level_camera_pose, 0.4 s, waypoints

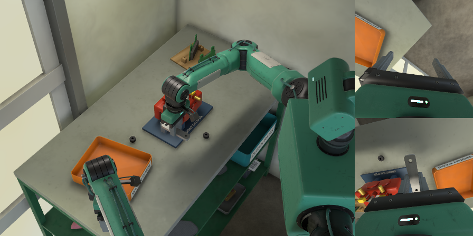R -6 1259 1071, 0 100 1, -59 1 -81, 25. L -207 1213 709, 0 100 0, -6 0 -100, 110. Base. Camera 1415, 0 74 67, 100 0 0
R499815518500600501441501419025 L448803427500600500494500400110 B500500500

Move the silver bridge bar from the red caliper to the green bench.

R498835507500600500442500419001
